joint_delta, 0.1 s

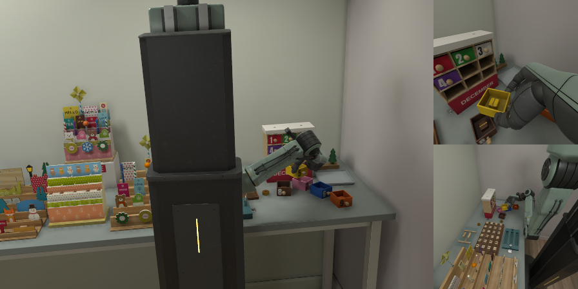R joints 79 2 115 43 -88 -1, 344 -382 122, 49 34 -80, 56 -83 -1, 33, tips 19 20 148, 19 90 150, 8 54 76, -14 51 67. Torso joints 665. Base. Camera -1219 -98 781, 94 3 -33, 1 -100 -5

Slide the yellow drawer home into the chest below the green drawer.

R455470557431551606484t501514498i502486498m500500500r500500500 B500500500
